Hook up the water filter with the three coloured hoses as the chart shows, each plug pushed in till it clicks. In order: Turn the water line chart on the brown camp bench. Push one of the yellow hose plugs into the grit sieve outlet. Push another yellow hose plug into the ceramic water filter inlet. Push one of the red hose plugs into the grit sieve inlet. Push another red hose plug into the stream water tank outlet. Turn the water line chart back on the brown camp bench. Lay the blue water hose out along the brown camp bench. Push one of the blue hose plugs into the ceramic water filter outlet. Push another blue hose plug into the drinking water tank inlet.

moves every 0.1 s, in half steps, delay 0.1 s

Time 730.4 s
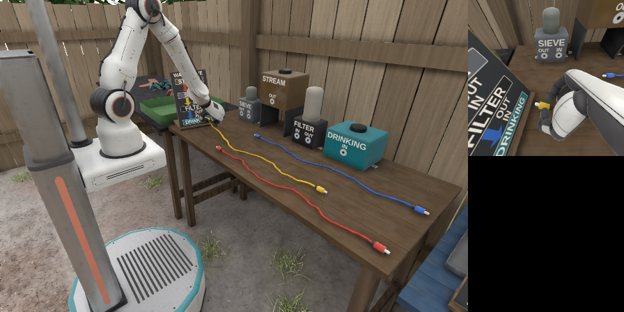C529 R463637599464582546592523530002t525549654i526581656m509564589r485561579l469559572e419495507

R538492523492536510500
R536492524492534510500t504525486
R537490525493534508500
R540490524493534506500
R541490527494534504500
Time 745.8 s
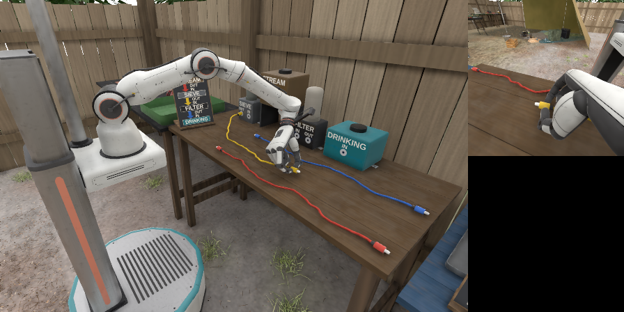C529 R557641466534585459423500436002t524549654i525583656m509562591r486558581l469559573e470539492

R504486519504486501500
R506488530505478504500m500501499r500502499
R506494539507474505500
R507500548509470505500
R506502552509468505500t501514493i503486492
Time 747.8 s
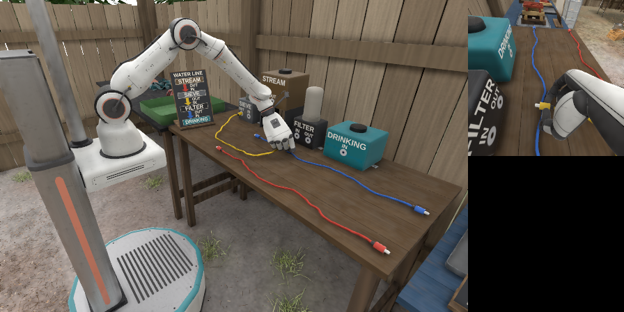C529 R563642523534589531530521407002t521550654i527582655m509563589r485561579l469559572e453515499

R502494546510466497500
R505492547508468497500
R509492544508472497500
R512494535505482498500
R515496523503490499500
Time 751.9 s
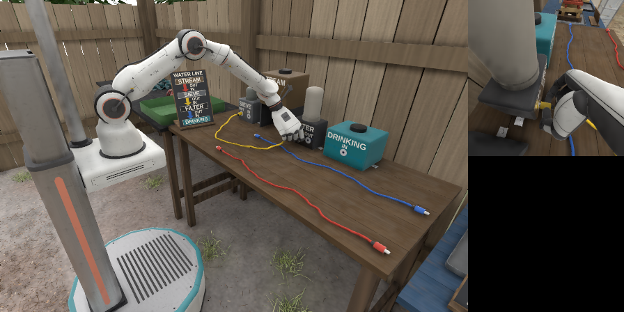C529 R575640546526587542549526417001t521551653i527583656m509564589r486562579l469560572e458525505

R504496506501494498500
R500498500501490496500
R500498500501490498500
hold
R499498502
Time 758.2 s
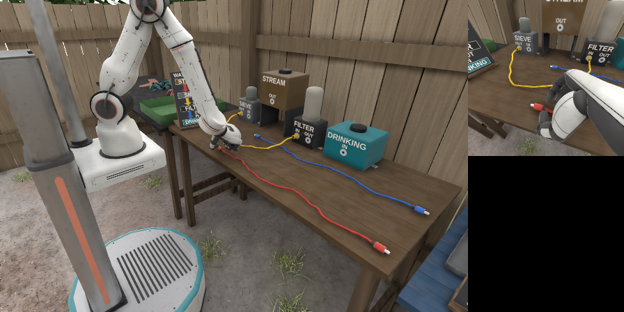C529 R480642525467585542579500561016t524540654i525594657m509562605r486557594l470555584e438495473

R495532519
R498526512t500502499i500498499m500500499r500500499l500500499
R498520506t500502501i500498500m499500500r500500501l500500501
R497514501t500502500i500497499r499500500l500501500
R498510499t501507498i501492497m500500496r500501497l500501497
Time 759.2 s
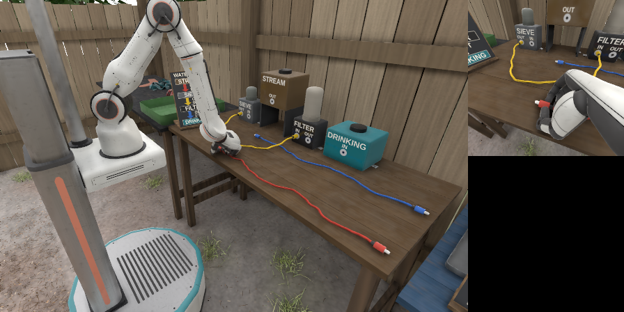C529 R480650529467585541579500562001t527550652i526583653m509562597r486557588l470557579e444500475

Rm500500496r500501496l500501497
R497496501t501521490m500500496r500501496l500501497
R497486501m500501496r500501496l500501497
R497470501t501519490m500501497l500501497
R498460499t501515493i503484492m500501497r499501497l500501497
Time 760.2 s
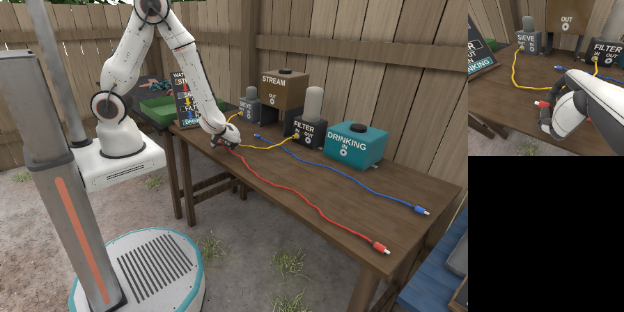C529 R480641529467585542579500561003t526550652i526584655m509564588r486560578l468560571e436494474

Rm500500501
R500496500t501510497i502489496
R501488509499504502500
R505480519496510505500
R509478531495516509500t501512495i502487494l501499501
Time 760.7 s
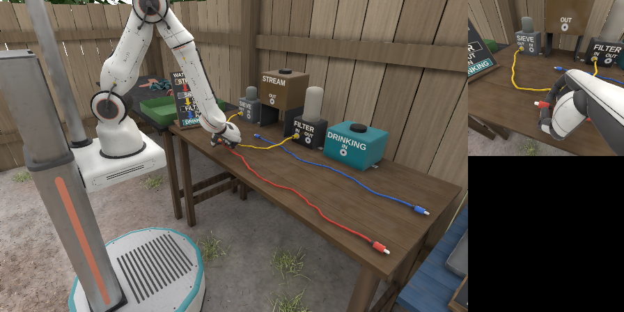C529 R480639531467585542581503559003t526550653i526584656m509565589r486561579l468560571e434493475

R511478543494522510500t502515494i503485492
R514480553493528512500t502518492i504483490
R514480557493532512500t502520491i504480489
R514482559496532511500t503522489i504478487
R512480563496532509500t503525487i503475485
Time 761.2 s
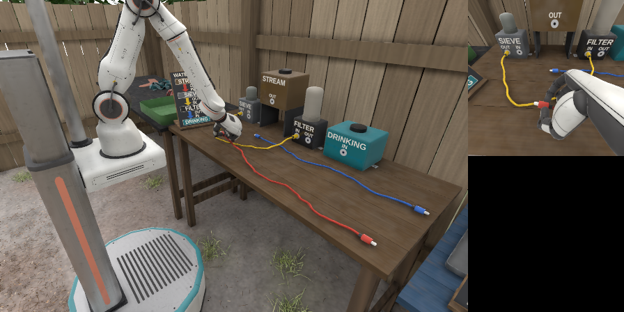C529 R484634546468583545592516536002t525551653i526583656m509565589r486561579l468559572e425489482

R512482564496532509500i505476485
R511482566498534510500
R512482569498534510500
R513484572499534508500
R517486573500534506500
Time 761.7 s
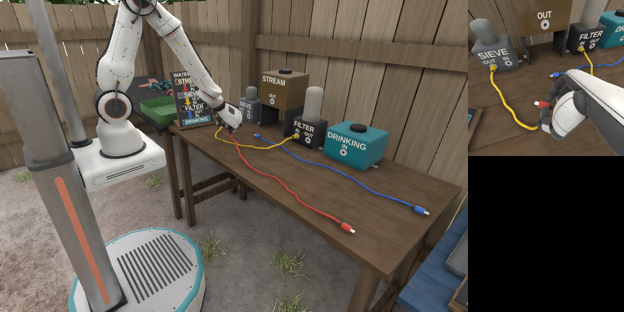C529 R488630565475582552596526505002t525551653i526583656m509565589r486561579l468559572e420489490

R518488571499534508500
R520492570499532508500
R521494568500532506500
R522498566500534504500
R522500564500534504500
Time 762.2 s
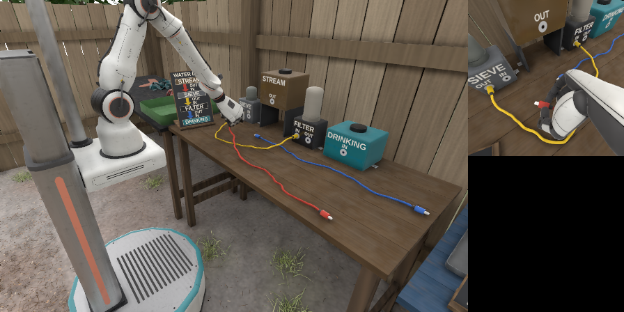C529 R494630584487581558591533474002t525551653i526583656m509565589r486561579l468559572e421493502

R522506560502534505500
R519510557502534505500
R516514553502536505500
R517516551502534505500
R515520549502534505500
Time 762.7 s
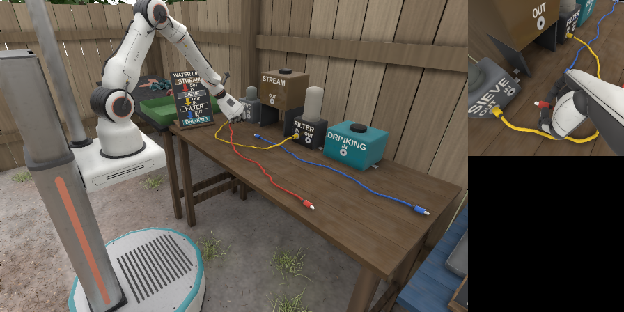C529 R500634600502580560576538447002t525551653i526583656m509565589r486561579l468559572e424502515

R515522549502534505500
R515524549503532503500
R515522544503528503500
R516514532501520503500
R516506521502510501500
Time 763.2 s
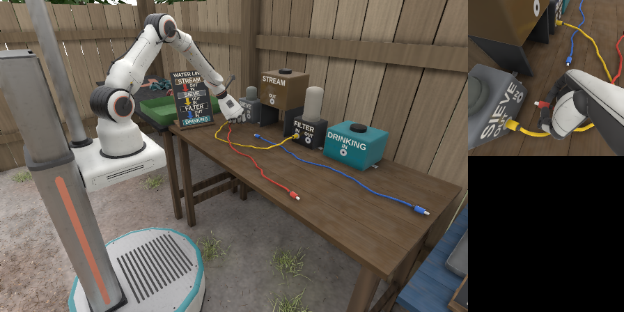C529 R505640613516579559557541429002t525551653i526583656m509565589r486561579l468559572e427514527

R513502511502504501500t503524487i505476486
R508500507t502520490i504480489m500500499l500501499
R505500504500502500500t501516493i503483492m500501497r499501498l500501498
Rt501512495i502487494
Rt501511495i502488494m500499500r500500499l501500500
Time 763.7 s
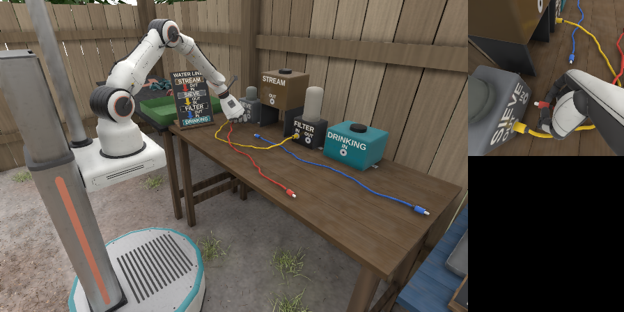C529 R507641616517579559555542428003t524551654i525584656m509565586r485562577l468560570e428517529

Rm500499502r500500501
hold
R501498498
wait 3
Rm500500501r500500501l501499501
hold
R500496496
hold
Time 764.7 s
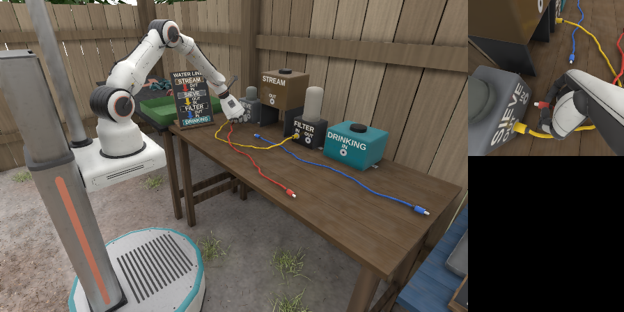C529 R507641616517579559555542428002t524551654i527584657m509564589r486562579l469559572e428517529

hold
hold
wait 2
R506496500499502502500
R513496505499504502500
R517496506499504502500
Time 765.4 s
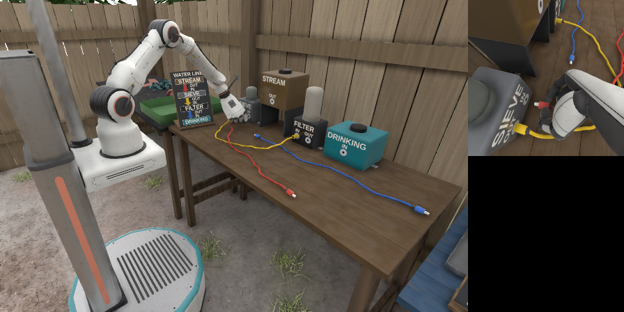C529 R509640616517579558554542427002t524551654i527584657m509564589r486562579l469559572e429518530

R515498506499504502500
R515496506
R514496508502502501500
R514498508
R512498507
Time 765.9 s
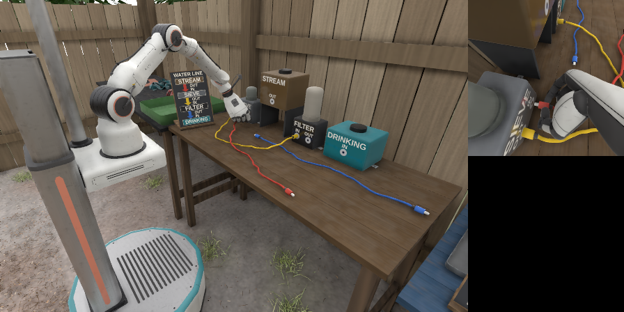C529 R513640618518580558552543426002t524551654i527584657m509564589r486562579l469559572e431521531

R510496506500502500500
R509492505499504502500
R505494504499504502500t502513494i501486493
R506494502t502516493i502483491
R504494501t503519492i503481490
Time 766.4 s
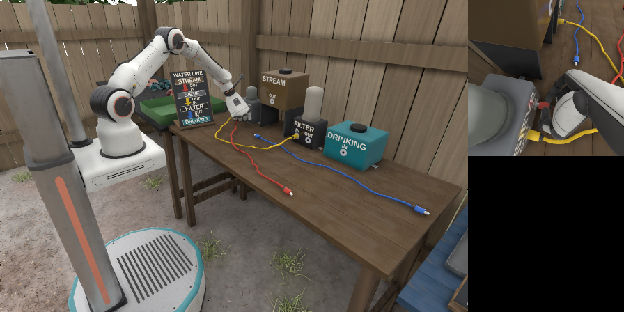C529 R514640620518580557549543424002t523551654i525584656m509564589r486562579l469559572e432523532

Rt504521490i504479488
Rt505524488i505476486
Rt505526486i504473484
R501494503501500498500
hold
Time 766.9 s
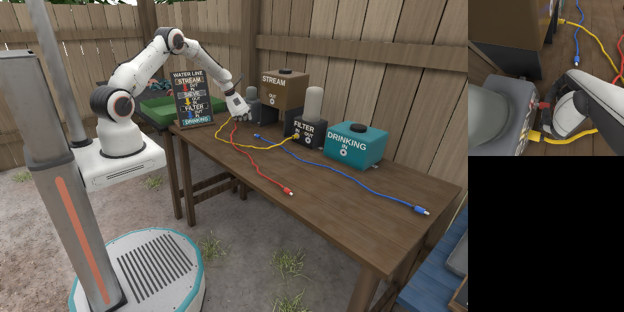C529 R515640620519580557549543424001t522551654i526583656m509564589r486562579l469559572e432523532

hold
hold
R502496501500504500500
R503496503500506500500
R506496507500506500500
R510496508499504502500
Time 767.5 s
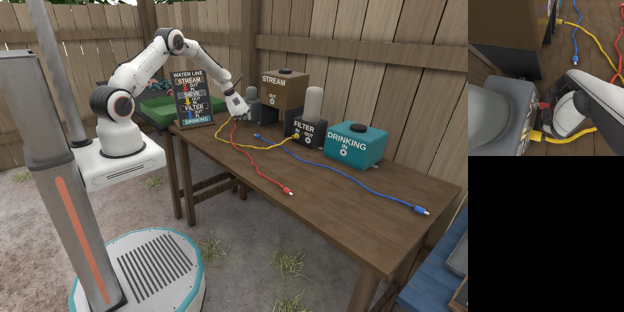C529 R515640620521580556547542422001t522551654i526583656m509564589r486562579l469559572e432525533

R510496508499504502500
R512494509
R513494511500502500500
R515494512
hold
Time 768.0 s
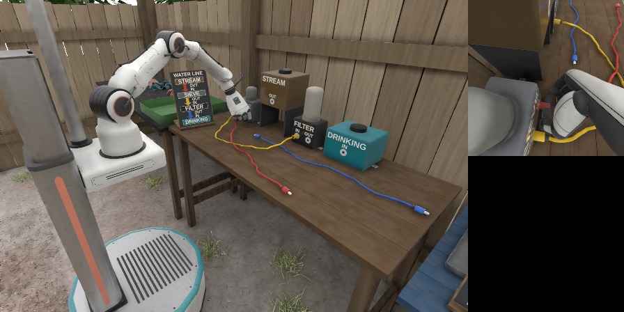C529 R516640621522581555544542420001t521552654i525583656m509564589r486562579l469559572e433528535

hold
R504496501501494498500
R501498496503490497500
R500500496
R499498497501496498500
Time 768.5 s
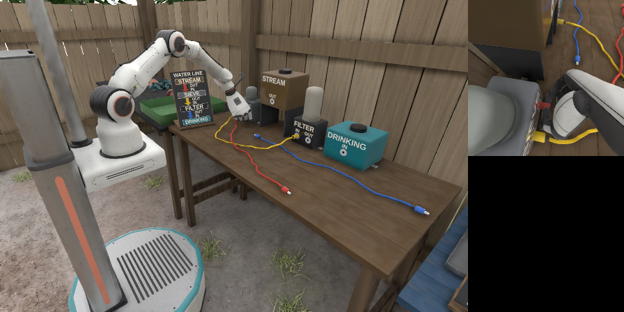C529 R517640621521580557548543423001t522551654i526583656m509564589r486562579l469559572e433526534

R501498498500498500500
hold
hold
R499498497
R498498495
R496498494t505525486i505476486
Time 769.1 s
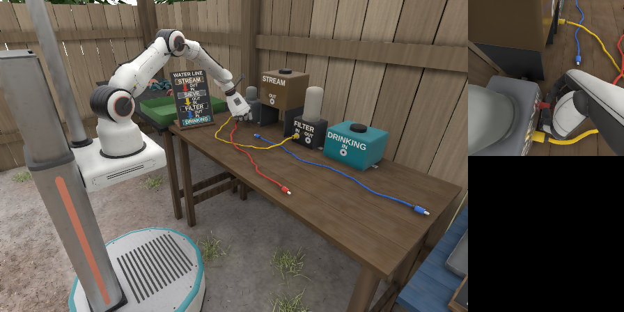C529 R516640621520580557548543423001t522551654i526583656m509564589r486562579l469559572e433525533

Rt505526486
Rt505527485i505475485
R496498494
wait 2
Rt502514493i502486493
R498498495t499500500i500499500
R498496495t500499500i500501500
R498494495t500499500i500501500
R498494495t500499499i500501499
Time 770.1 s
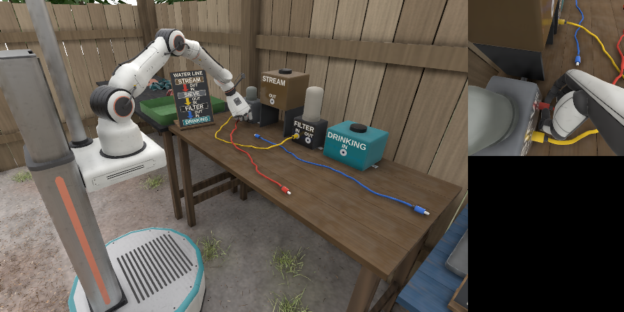C529 R516640621520580557548543423005t522549655i526585657m509564589r486562579l469559572e433525533

R498490493t500498499i500502499
R498478484t501492500i499508500m500498506r500497504l501498505
R497466475i499508500m500497510r500498504
R492454465t502494500i499505500m500498511r500497509l501498508
R489448455499502502500t501498500m500500508r500499506
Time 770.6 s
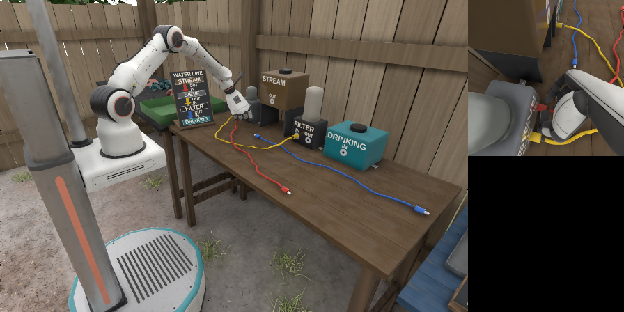C529 R515634617520580557548543424015t523541655i525593656m509562597r486559584l469557577e431518529

R497450435495508502500m500500506r500500503l500500504
R505460414492516503500r500500503l500500502
R511478404490524505500l501500502
R517492401487528506500r500500503l501500502
R518500402485530505500r500500502l501500502
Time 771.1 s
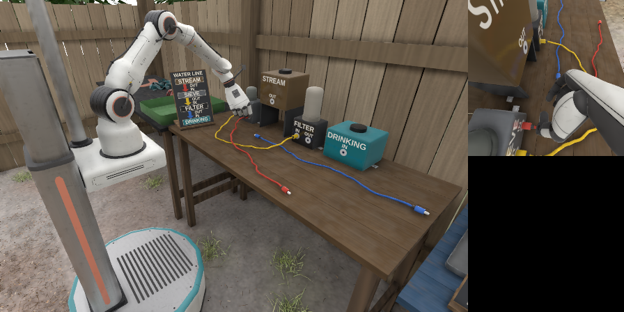C529 R517625596525583550536539416016t524540655i525593656m509561605r486558591l469556583e429508520

R519502400485530505500r500499502l500499501
R518502402485530505500m500501501
R519504400486532503500
R519506400486532503500
R519506400486532503500
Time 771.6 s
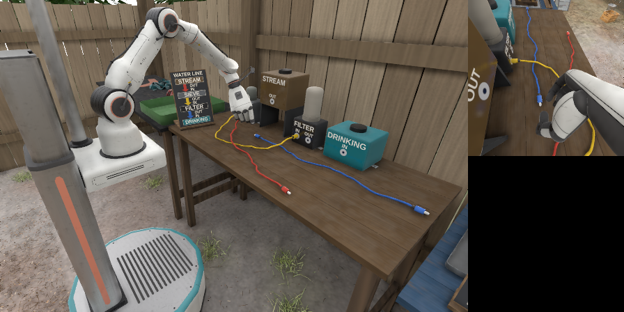C529 R522625569533589531510529405016t524540655i525593656m509562605r486557593l469555584e433507515

R519506400486530503500
R517506399486530503500
R518506402487530501500
R519506400487530501500
R519506400489530502500
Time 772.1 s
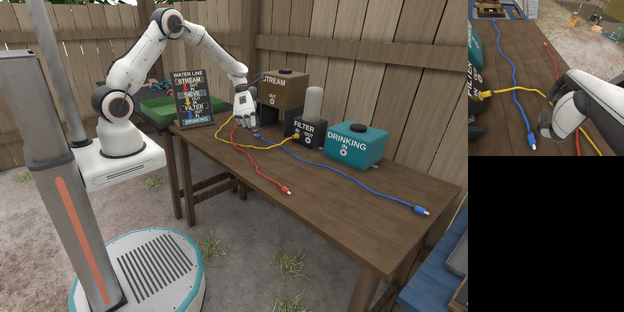C529 R528627542537592511483518403016t524540655i525593656m509562606r486557593l469555584e439508510

R519504400489530502500
R520506398489530502500
R519506400489530500500
R519506400489530500500
R518504402490528498500
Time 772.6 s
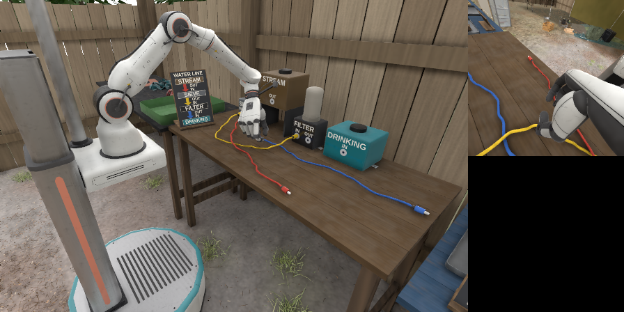C529 R533629514536593493457509410016t524540655i525593656m509562606r486557593l469555584e447512504

R519506400490528498500
R520506403488528498500
R521506401488528498500
R518506402491528496500
R517506401491528496500
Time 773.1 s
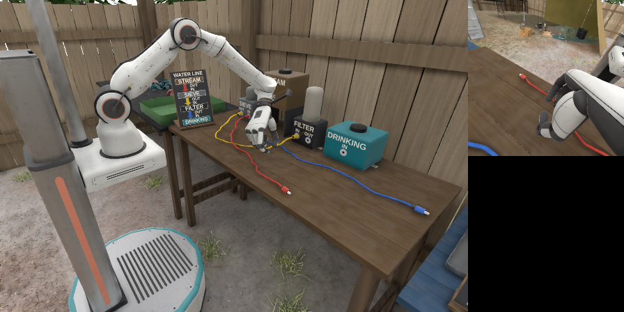C529 R539630486533591475435503424016t524540655i525593656m509562606r486557593l469555584e457517496

R517506401489528496500
R514510403490526494500
R511514404490526494500
R508520413491524495500
R506524423491520495500
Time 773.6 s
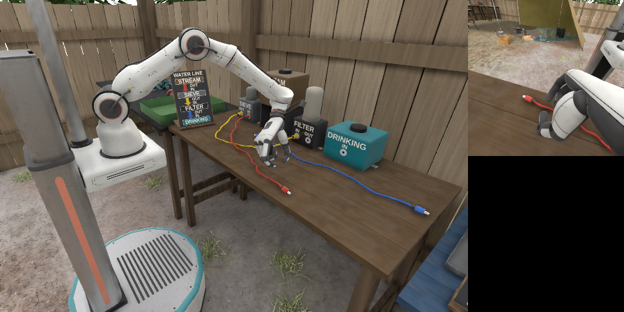C529 R543633459528587460418500443016t524540655i525593656m509562606r486557593l469555584e465526486

R501526447493514495500
R499526474496508499500
R500516489
R498506495
R498498499
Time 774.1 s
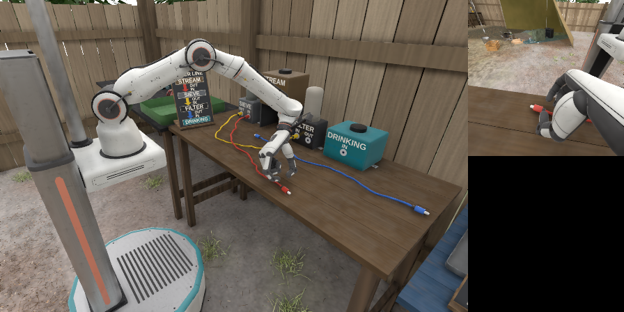C529 R544640448525585454413499451016t524540655i525593656m509562606r486557593l469555584e469531483

hold
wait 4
R497498501
R497498503
hold
hold
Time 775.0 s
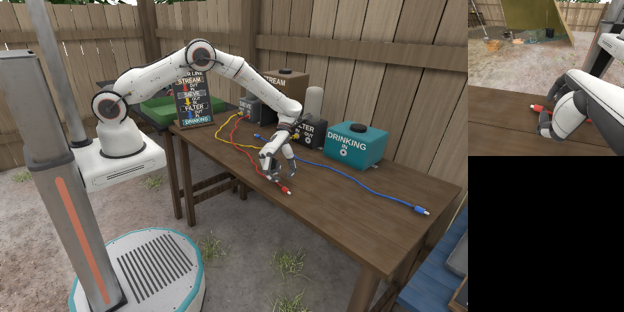C529 R544640449526585454413500451016t524540655i525593656m509562606r486557593l469555584e469531483

hold
R501514487
R503528475499500497500
R502534473i500499500
R503528482i499500500
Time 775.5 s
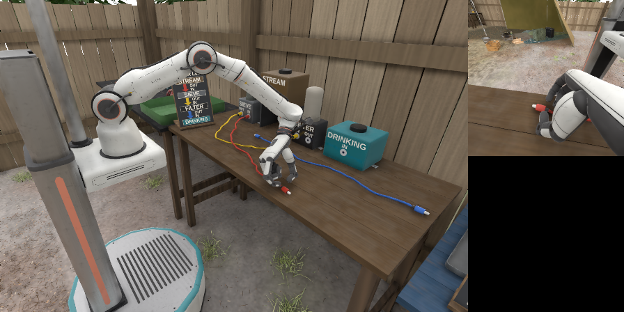C529 R545645445526585454413500451016t524540655i525593656m509562606r486557593l469555584e470534482

R500524489t501503499i500498499m500500499
R500520496t500502500i500498500m500499500
R499514497t500503499i500497499m500500499l501500500
R498508499t501508497i502492497m500500496r500500496l501501497
R496508500t500503501i500496501m500500501r500500501l501500500
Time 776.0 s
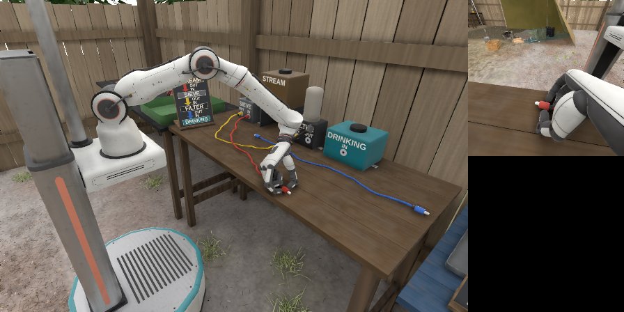C529 R546650443527584454413500451009t525545653i525589655m509562603r486557592l470556583e472537481

Ri500498502
Rt499500502i500498502r500500502
Rt499501501i500497501
Rt499499501i500496501
R498506499t499504499i500496499m500500499
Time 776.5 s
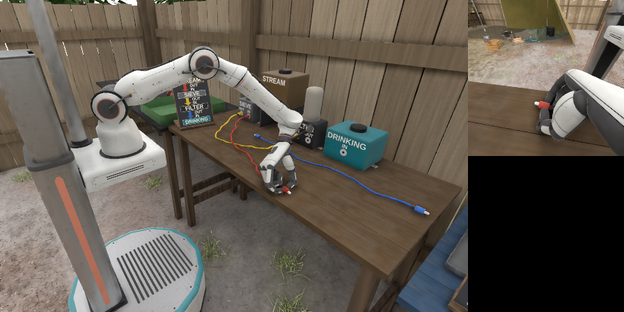C529 R545649443527584454413500451005t525547654i526584656m509561606r486557594l470555584e472537481

R498498499t501515493i502487493m500500496r500501496l500501497
R498486499t502525488i504478487m500499495r500500496l501500496
R496470499t503525488i505478487m500500495r500500496l501501496
R496458499t503520491i503481490m500500495r500500496l501501496
R497462501t502515493i502485493m500500495r500500496
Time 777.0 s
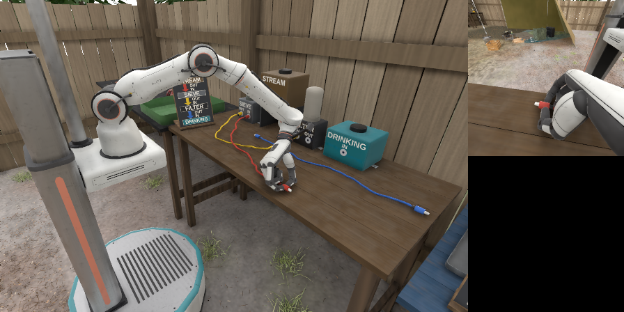C529 R545644443527585454413500450001t524550654i527583655m509561599r486557588l470557579e470534481

R497474501t502511495i501489495m500500496r499501496l500501497
Rt502511495i499490495m500500496r499501496l500501497
R498496499m500500496r500501496l500501497
Rm500500496r500501496l500501497
hold
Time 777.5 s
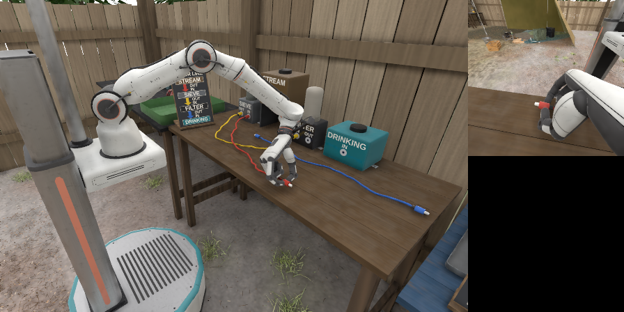C529 R545641443527585454413500450002t524549654i526583656m509561592r486558582l470558574e470532481

R497496503m500502498r499502498l500501498
R498484516500494500500
R498472533501488503500
R497466557503480503500t502513494i502488494m500501499r500502499
R495466573502474505500t502516493i502486493
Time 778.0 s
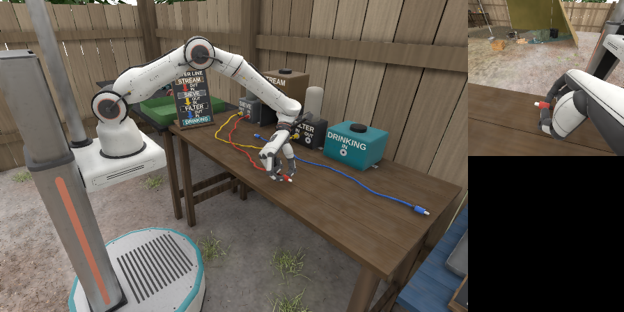C529 R545637450529586457418500443003t524549654i526583655m509563589r486560580l469559572e467527484

R494468588502468505500t502513494i502489495
R491470595502466505500t502516492i502486493
R488472598502464505500t503519491i503484491
R488474598504464506500t504521489i504481489
R487474596505466504500t504524488i504479488
